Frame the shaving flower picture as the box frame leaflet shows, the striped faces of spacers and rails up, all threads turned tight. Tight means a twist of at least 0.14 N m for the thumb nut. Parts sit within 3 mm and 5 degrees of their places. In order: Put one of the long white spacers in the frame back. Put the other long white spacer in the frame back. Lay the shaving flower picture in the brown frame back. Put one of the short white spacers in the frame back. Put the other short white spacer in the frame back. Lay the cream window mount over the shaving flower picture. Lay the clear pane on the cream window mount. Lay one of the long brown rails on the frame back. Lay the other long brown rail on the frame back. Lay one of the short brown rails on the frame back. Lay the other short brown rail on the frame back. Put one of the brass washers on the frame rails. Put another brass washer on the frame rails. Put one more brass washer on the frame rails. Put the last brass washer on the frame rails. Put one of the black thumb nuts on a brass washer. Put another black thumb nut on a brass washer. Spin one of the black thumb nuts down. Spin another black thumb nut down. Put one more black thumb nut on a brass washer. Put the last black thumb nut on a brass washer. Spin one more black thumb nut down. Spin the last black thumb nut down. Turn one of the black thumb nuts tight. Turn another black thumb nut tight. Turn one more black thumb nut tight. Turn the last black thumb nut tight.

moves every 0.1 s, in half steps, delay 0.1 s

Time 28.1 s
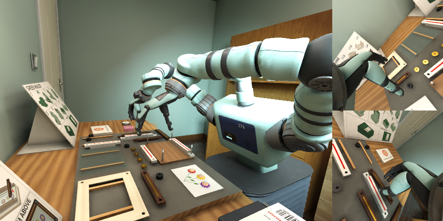C511 R465551435500600499428500570026t512520604i517559605m503559605e502491489 L494540362500600500591499542081t513510603i518411604m503410605e568493318

hold
hold
hold
B501501501
hold
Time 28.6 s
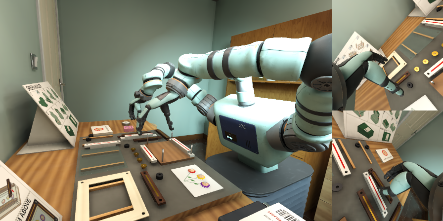C511 R466551435500600499428500570026t512520604i517559605m503559605e502491489 L494540362500600500591499542081t513510603i518411604m503410605e568493318

hold
hold
hold
hold
B502499501
